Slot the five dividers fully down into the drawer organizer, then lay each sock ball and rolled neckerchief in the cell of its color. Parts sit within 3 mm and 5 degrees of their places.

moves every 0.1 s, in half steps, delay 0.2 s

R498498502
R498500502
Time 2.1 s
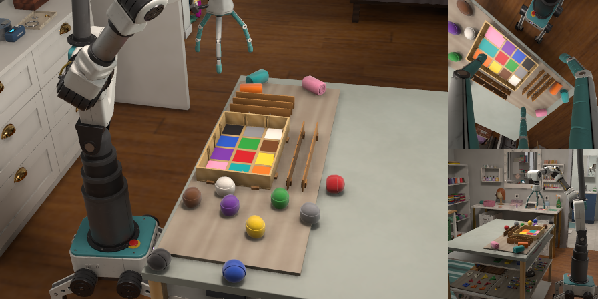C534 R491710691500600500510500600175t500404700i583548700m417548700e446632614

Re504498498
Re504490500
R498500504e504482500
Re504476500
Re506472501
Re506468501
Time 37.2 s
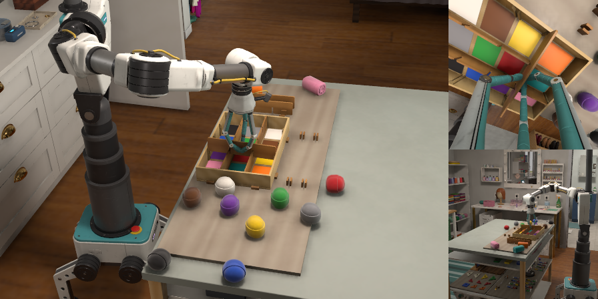C534 R503772652496600499476499403000t500493698i503504698m496504698e448672590

R498524502
R498530502
R500530502500500502500
R498520502
hold
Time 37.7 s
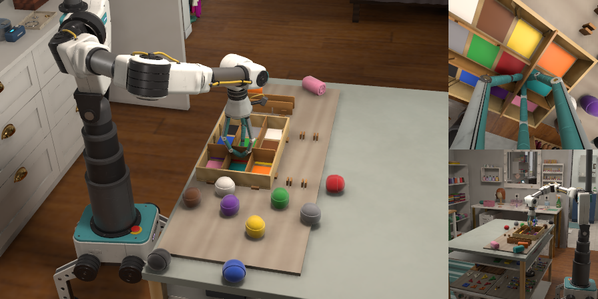C534 R503777652502600498476498403000t500493698i503504698m496504697e448673590

hold
Rt500522491i473483485m525484486
Rt500508497i491494496m509494496
Rt500499500i501500500m499500500
Rt500499500i501501500m499501500
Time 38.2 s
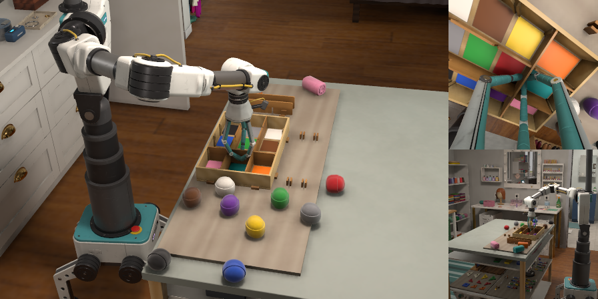C534 R503779652501600498476498403000t500493698i503504698m496504698e449675590

Rt500499500i502501500m498501500
Rt500498500m497501500
Rt500494500i508503500m493503500
Rt500491501i513505500m488504501
Rt500493501i517506500m485505501
Rt500497501i519506501m482506502
R498500500i522506502m478506503
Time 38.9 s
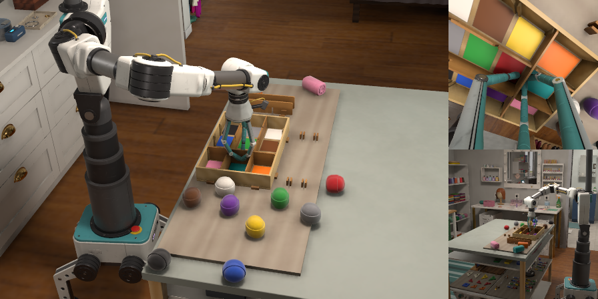C534 R503780653501600498476498403007t500485698i504506698m496506697e449675590

Ri525506503m475506504
R498498500i527506503m473506504
R498480500i530506504m471506505
R498458502i532506504m468506505
R501426514i534506505m467506505
R505412533502500500500m477504503e501460510
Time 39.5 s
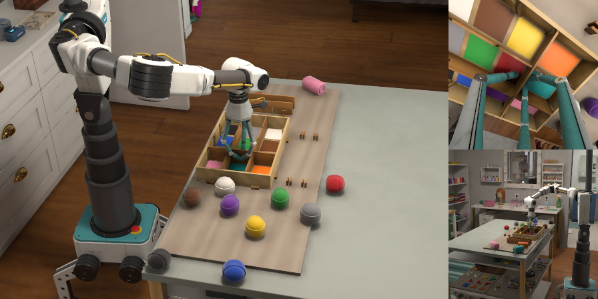C534 R503779653501600497476498403012t500482699i505508696m495508697e449674590

R516422570i514503502m486502501e529460539
R523446604i497499501m504499500e554466567
R529476629i483496499m518496498
R532490637i481496498m519496498
R532494639502502500500i486497498m513497498
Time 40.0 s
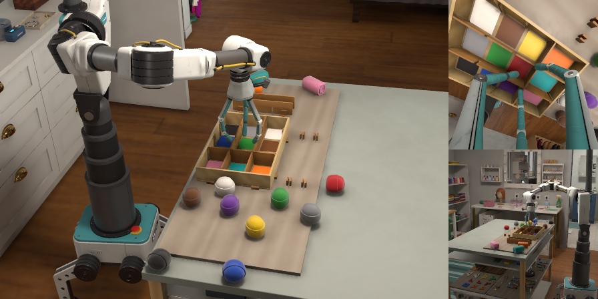C534 R505765659501600498476499403053t500482699i538514701m462514702e453667596

R530496637i493499499m506499499
R530498637e561510608
R530498637502500500500e554508613
R530498637e548512617
R530498637e540518616
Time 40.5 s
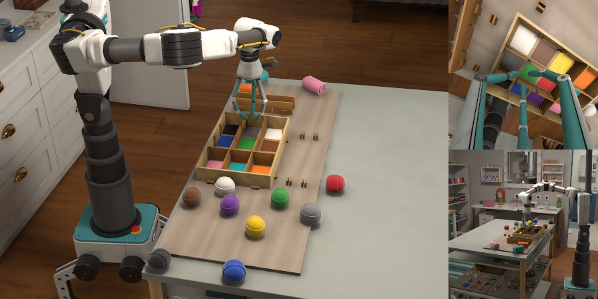C534 R512763688500600499475499403025t500482699i517510700m483510699e469667618

R531500633e534520617
R527506627502500498500e528526615
R524522613e521534604
R522534592e515538588
R511554557e511544559
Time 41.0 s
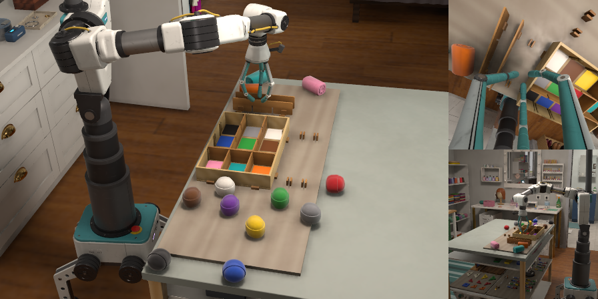C534 R520764720500600499475499403025t500482699i516510699m484510699e478670645

R504568528e507544533
R499570508
R500560502502500500500
R498538500
hold
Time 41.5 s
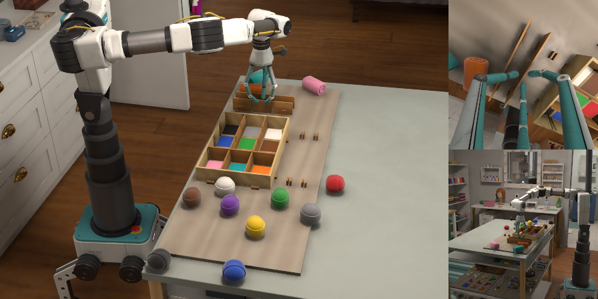C534 R523774732500600500475500403025t500482699i516510699m484510699e480678657

hold
hold
Rt500503500i498499500m502499500
Rt500505500i496497500m504498500
Rm504498500
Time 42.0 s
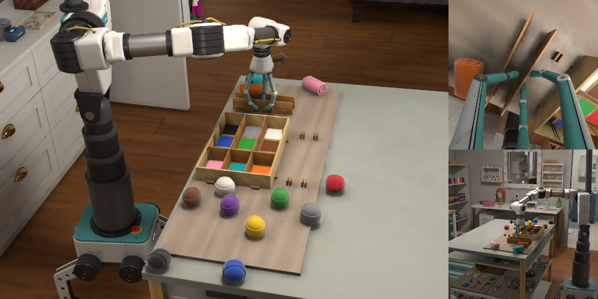C534 R523780732500600500475500403025t500482699i516510699m484510699e480681657

Rt500505500i496498500m504498500
Rt500505500i496498500m504497500
Rt500505500i496498500m504497500
Rt500505500i496498500m504497500
Rt500499500i496497500m504497500
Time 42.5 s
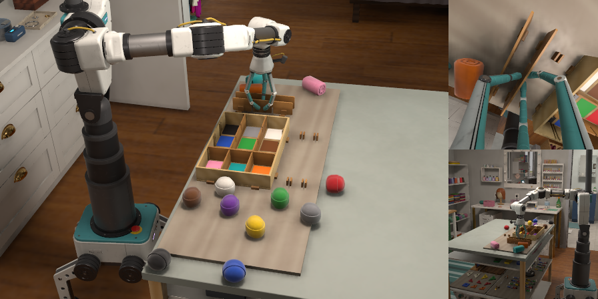C534 R523780732500600500475500403010t500490699i510506700m490506699e480681657

Rt500499500i495497500m499500500
Ri495496500
Ri495496500
Rt500512496i486491493m516491494
Rt500523490i473483484m530483485
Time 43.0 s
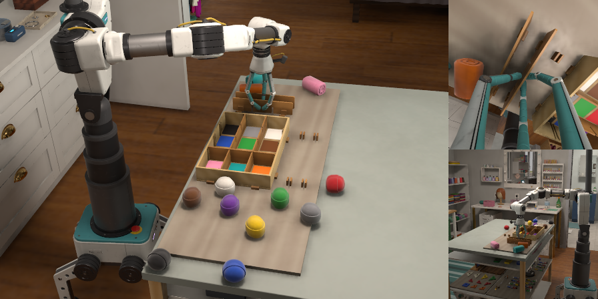C534 R523780732500600500475500403006t500490700i506505700m491506700e480681657

Rt500532485i465477476m538478478
R498496502t500530485i465478477
R498480502i465478477
R498456502
R498422498
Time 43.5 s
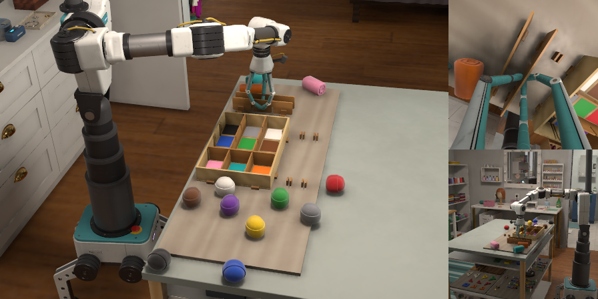C534 R523780732500600500475500403000t500493698i503504699m496504698e480681657

R495400486
R486410451500500502500t500528487
R477438414499500506500
R472468385501500508500
R471484375501500508500e474486383
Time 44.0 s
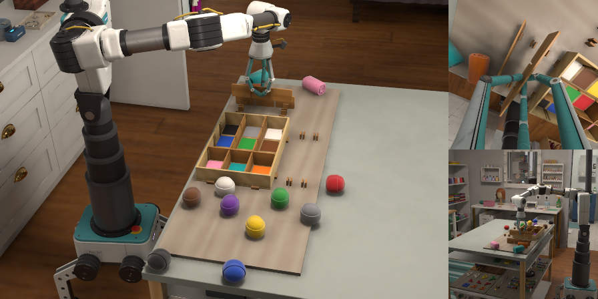C534 R522764727500600500475500403000t500494698i502504699m496504698e479673653

R469492371501500508500e468492383
R469494373501500508500e462494386
R469494373501500508500
R469498373501500508500
R469498373501500508500
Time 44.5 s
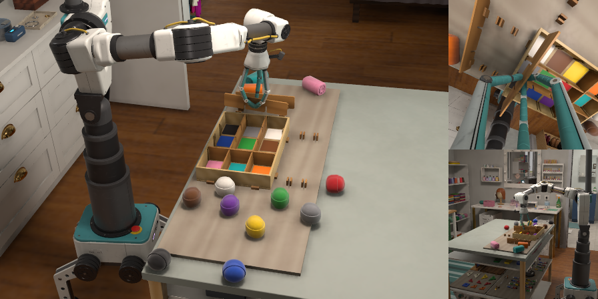C534 R516761700494600502475501403000t500494698i502504699m496504698e473669628

R470498377501500508500
R475496399499500508500
R480496426
R487496461
R493498483
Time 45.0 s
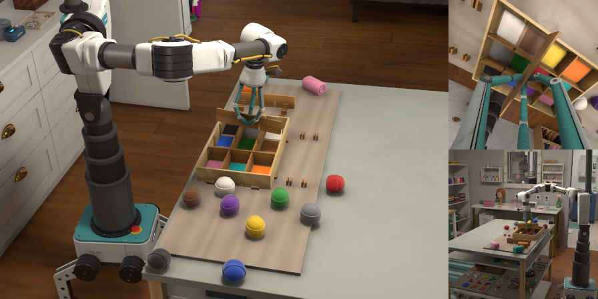C534 R509761674489599504475501403000t500494698i502504699m496504698e462670606

hold
hold
hold
R498502504496496502500
R497510506492492501500e514498519
R497520506492492501500e514500519
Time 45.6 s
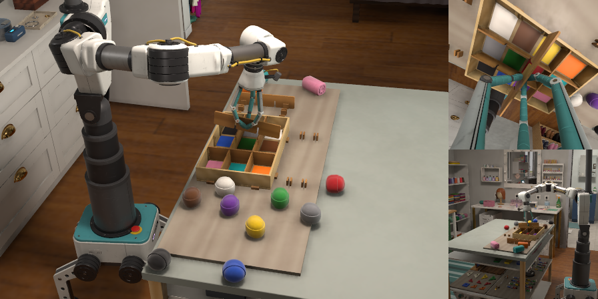C534 R508761670488599503475500403000t500494698i502504699m496504698e459670603

R495528506
R494534503
R494532501
R500524500
R504514500500500498500
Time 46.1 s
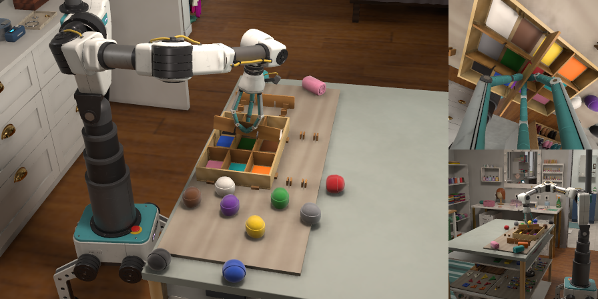C534 R508766671487599498479496402000t500494698i502504699m496504698e462671606

R504510500499500492500
R498510502497500486500
R496514502496500482500
R494514503494500481500
R494514503495500486500
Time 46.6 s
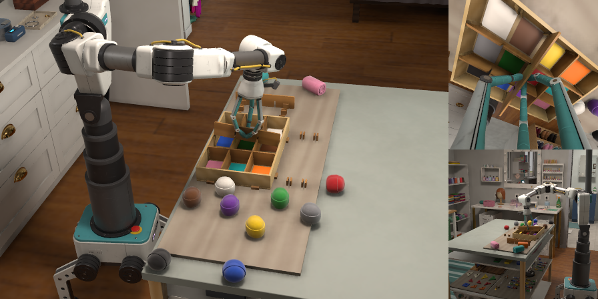C534 R508770670489599498479496402000t500494698i502504699m495504698e462672605

R496514504
R496518502
R498526502
R500530502
R500530502
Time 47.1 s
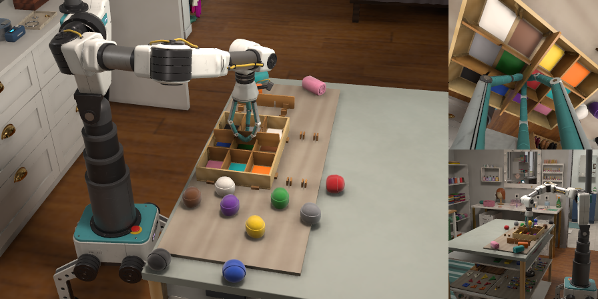C534 R508774670499600495479495402000t500494698i502504699m495504698e461672604

R500520502
hold
hold
R498500502m536478478
hold
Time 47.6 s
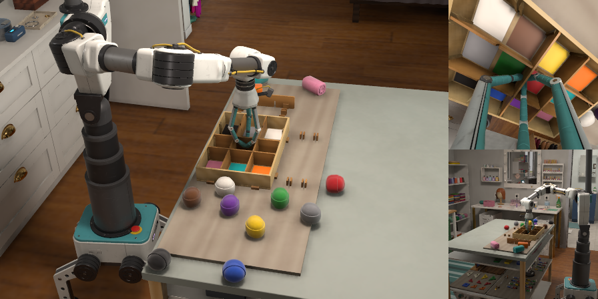C534 R508779670499600495479495402000t500494698i502504699m495504698e462675605

hold
Rt500514494i482488490m519488491
Rt500501500i499500500m500500501
Rt500499500i501500500m499500500
Rt500499500i501500500m499501500
Rt500498499i502500499m499500499
Rt500498499i503501499m498501499
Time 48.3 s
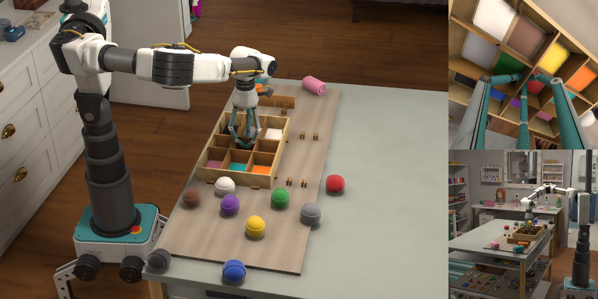C534 R508779670499600495479495402002t500492698i503505700m494505699e462675605

Rt500490501i513505500m491504500
Ri516505500m488504501
Rt500495501i518505500m485505501
Rt500499500i521505501m482505502
Rt500500501i524505503m479505503
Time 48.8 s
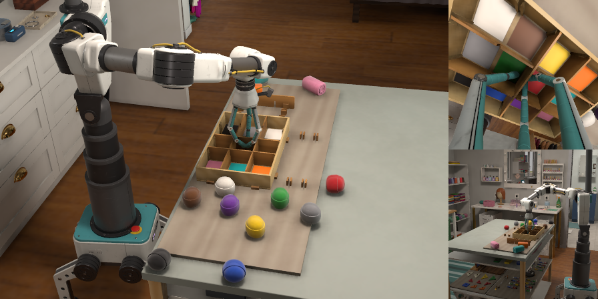C534 R508780671499600495479495402010t500482699i504507697m495507697e462675605

Ri527505504m476505504
R500492498i529505504m474504504
R500474498i531505505m471505505
R500446504i533505505m469505505e492476495
R501418514i530505504m475504503e492462499
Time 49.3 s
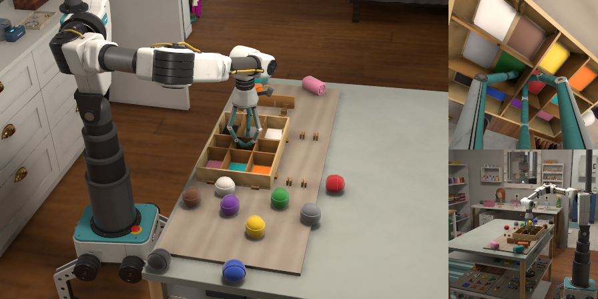C534 R508779671499600495479495402012t500482700i505508696m495508697e462675605

R508414543m483502502e506460521
R517430578502502500500i512502502m491501501e526470548
R525460609i488498500m513498499e548486576
R529482625502502500500i480496499m518497499e552500595
R531492631502502500500i481496498m517497498e550506601
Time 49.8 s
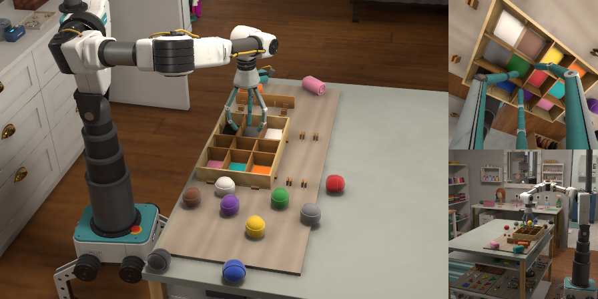C534 R510764678500600496478496402052t500482700i538513702m465513702e463667608

R527496631504502500500
R529496629504502498500i495499499
R529498627
R529498627502502498500
R529498629502502498500
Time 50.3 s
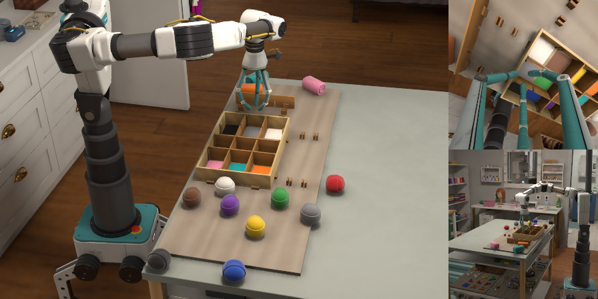C534 R517763706499600497477497403025t500482700i517509700m484510700e474668630

R529500627504502498500
R526506621
R525514609
R518530588
R513548561502502496500
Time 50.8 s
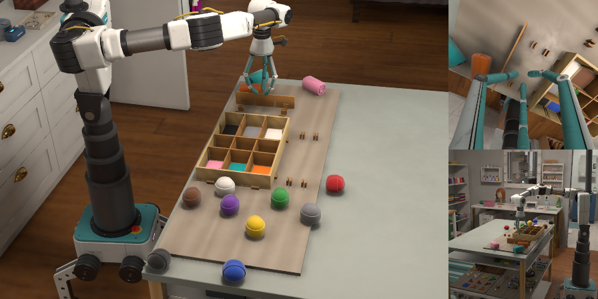C534 R523764730499600499476499403024t500482700i516509700m484510699e479673655

R505564533
R503568512
R498562504
R498546502
hold
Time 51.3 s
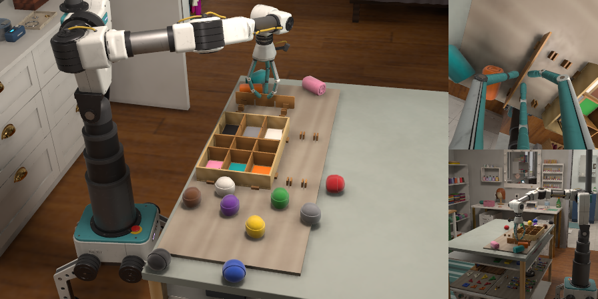C534 R526775743500600500475500403024t500482700i516509700m484510699e480682668

R498508500500500500500
hold
hold
hold
Rt500504500i497499500m502498500
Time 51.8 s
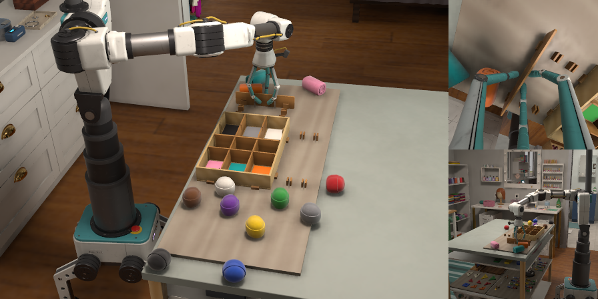C534 R526780743500600500475500403024t500482700i516509700m484510699e480685668

Rt500506500i495497500m504497500
Rt500506500m504497500
Rt500506500i496497500m504498500
Rt500506500i496497500m504498500
Rt500506500i496497500m504498500
Rt500501500i499500500m504498500
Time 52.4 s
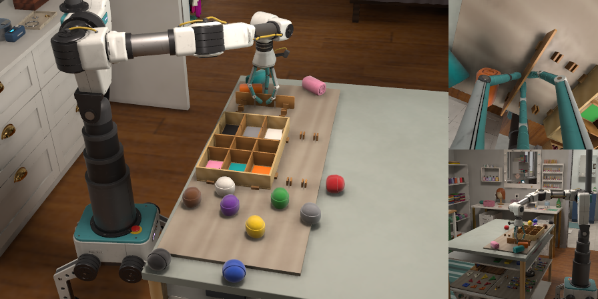C534 R526780742500600500475500403012t500489700i511506700m488507699e480685668

Rm505497500
hold
Rt500501499m505496500
Rt500508497i493495497m507495497
Rt500520492i479487490m521487489
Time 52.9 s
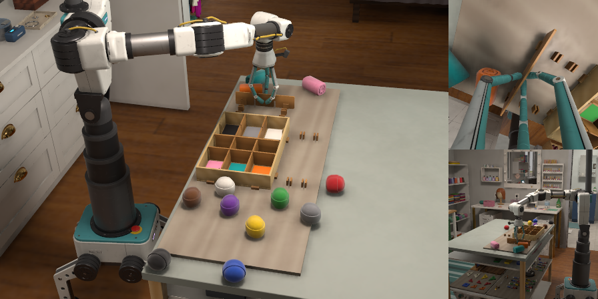C534 R526780742500600500475500403007t500490700i509506700m493505700e480685668

Rt500530486i467480481m532480479
Rt500532484i465479479m535477477
R498494502t500531485m534477478
R498478502e500484504
R498454500t500530486
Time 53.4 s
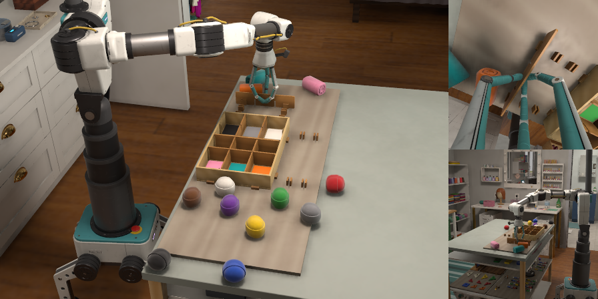C534 R526780743500600500475500403000t500494698i505504698m498504699e480685668

R497420494
R494398477500500502500
R485410440500500504500
R476440404501500506500
R470470377501500508500
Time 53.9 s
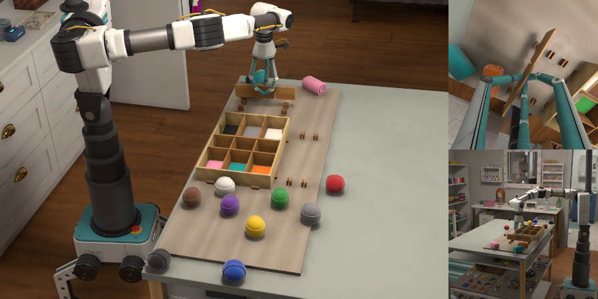C534 R526769741500600500475500403000t500494698i505505698m498505699e480678666

R469486367501500510500
R468494365501500510500
R468496365501500510500
R468496365501500510500e466496383
R469496371501500510500
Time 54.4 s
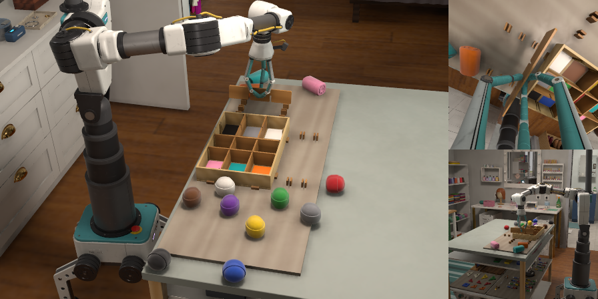C534 R520762717495600502475500403000t500494698i505505698m498505699e477672641

R473496393501500508500
R479496420501500506500
R488498455500500504500
R494498481
hold
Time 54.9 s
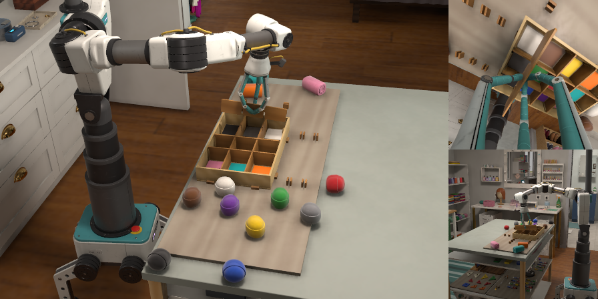C534 R514761691489599504475501403000t500494698i505505698m498505699e469671618

hold
R498502502496502502500
R498510502496504504500
R496520504496504504500
R494528503
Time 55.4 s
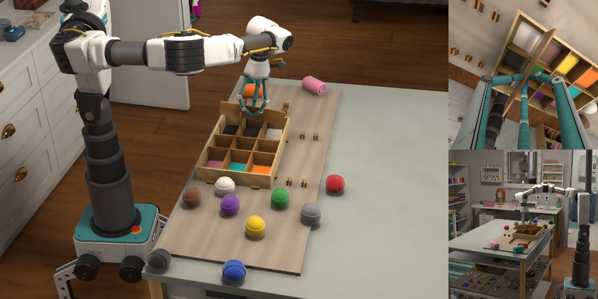C534 R513761688488599503475500403000t500494698i505505698m498505699e469671617

R494532503
R494532503
R500524502
R506514501
R504510500499502494500
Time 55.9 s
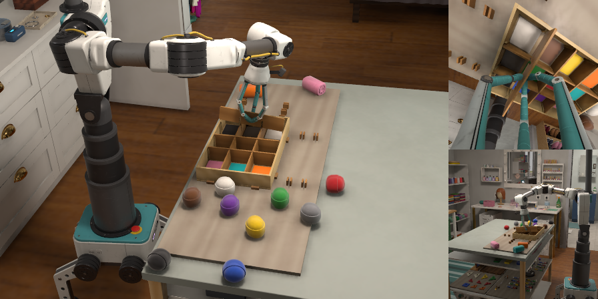C534 R512767688486599501473497404000t500494698i505505698m498505699e470674618

R498512502497500486500
R494514501496500482500
R494514501496500480500
R494514503
R494514503497500490500
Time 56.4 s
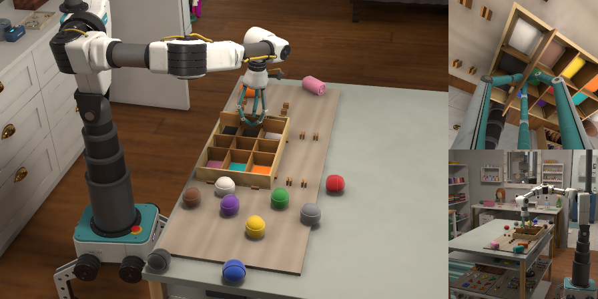C534 R512771688492600500473498404000t500494698i504505698m497505699e470675617

R496518502498500496500
R498524502
R498530502e504512504
R500532502
R498522502500500502500
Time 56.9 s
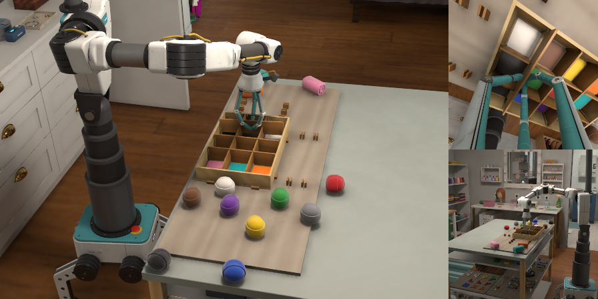C534 R512775688499600498473498404000t500494698i504505698m498505699e469675617

hold
hold
Ri466478479
hold
hold
R498498502500500500500t500529486
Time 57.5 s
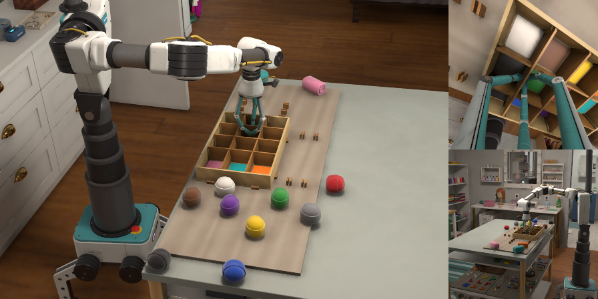C534 R512779688498600498473498404000t500494698i504504698m498505699e470676618

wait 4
Rt500529487
hold
Rm533477478
Rt500521491i477484486m523483486
Rt500506498i495495497m505495497
Rt500499500i503500500m497500500
Rt500499500i504501500m496501500
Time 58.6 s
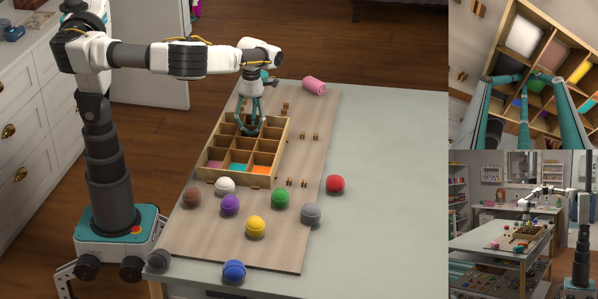C534 R512779688498600498472498404000t500494698i505504698m498505699e470676618

Rt500499500i505501500m495501500
Rt500498499i506501500m494501500
Rt500494500i511503501m487504501
Rt500490500i516505502m482505501
Rt500493501i519506503m479506502
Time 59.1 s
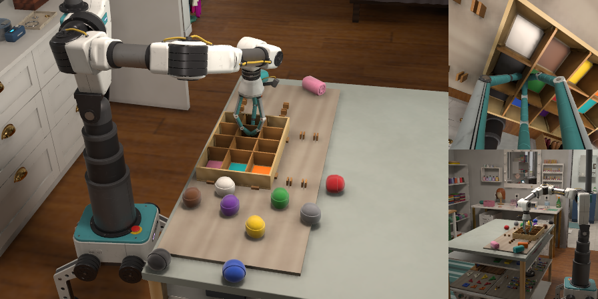C534 R512779688498600498472498404004t500490698i505506697m497506698e470676618

Ri522506503m476505502
Ri525506503m474505503
Ri527505504m472505504
R498498500i529505504m470505504
R498492500i528505504m471505504
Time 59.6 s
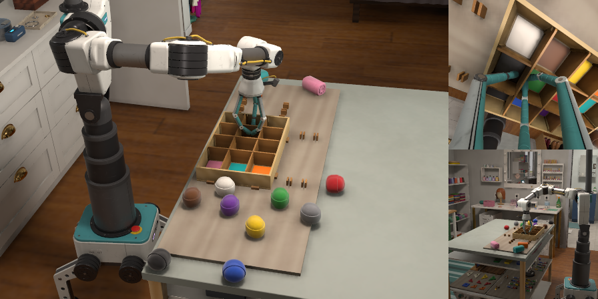C534 R512779689498600498473498404013t500482699i506509697m495508696e470676618

R500478500i525504504m474504504
R498450500i524503504m475504505
R498426500
R498424502i514502502m487502503
R498436502i505501501m495501501
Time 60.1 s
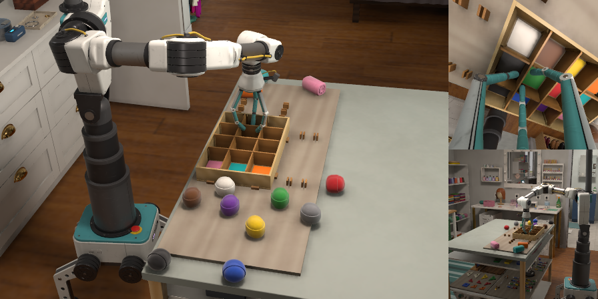C534 R512774688498600498472497404033t500482699i522512700m477510699e469674618

R498462504i486497499m514497498
Ri482496498m518497497
Ri485497498m515497498
R498498502i492498499m508499499
hold
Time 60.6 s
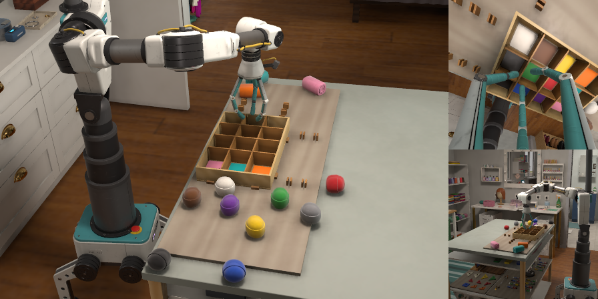C534 R512763688498600498472498404031t500482699i521510700m479510700e468669616

hold
hold
hold
R498500502
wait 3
R493498487500518500500t500496500i503502500m497501500
R489498469500540500500t500491500i508505500m493504500
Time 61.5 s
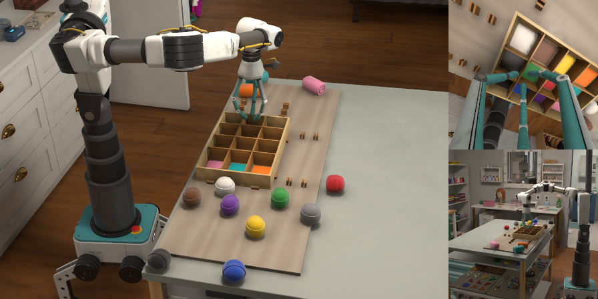C534 R512763688498600498473498404024t500482699i516509700m484510700e468669616

R481498442500572500500t500488500i510506500m490506500e469492445
R475498422500596498500e454488430
R472496409500612498500e444484423
R468496405500618500500e439488420
R470498405500620500500e436490424
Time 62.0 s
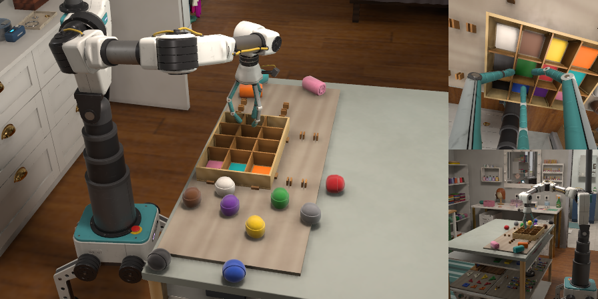C534 R510764682498600499448498415044t500471699i525514700m476514700e463667609

R468498403500622500500
R470498403498622500500
R468496405498622500500
R468498405498620500500
R470498405500620500500e425500441
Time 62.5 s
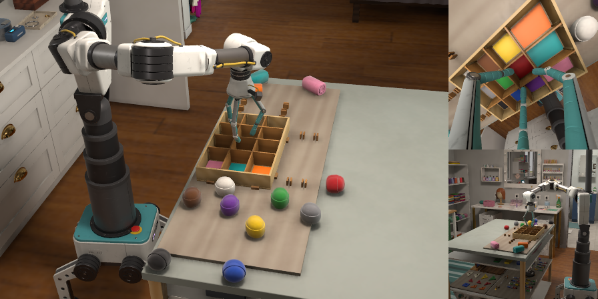C534 R504763661499600501401499486049t500469699i527515700m473516700e449665593

R470498405500622500500e423514441
R470498405498622502500e425528443
R468498405498622502500e424534447
R470500405498620502500e424524453
R472504411498614502500
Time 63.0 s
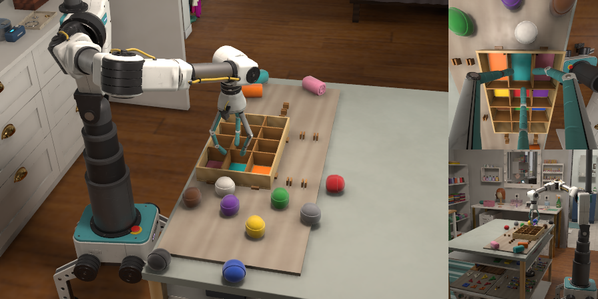C534 R497763638501600501434499576049t500469699i527515700m473516700e433667580

R473512417498606502500e439534467
R479526438498582502500e450538472
R486534459500554500500e469532483
R492526479498528500500e487516493
hold
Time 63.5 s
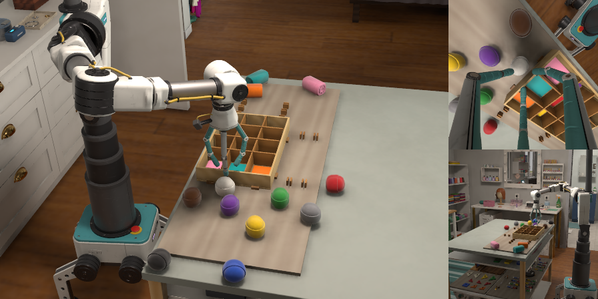C534 R492766619500600500510500600049t500469699i527515700m473516700e419673571

hold
R498498504500500500500
hold
hold
R498508504
R498520504
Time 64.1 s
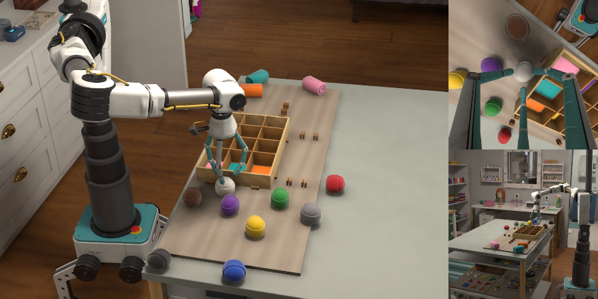C534 R491769616500600500522500598049t500469699i527515700m473516700e417675570

R498530504
R498530502
R498522502
hold
hold
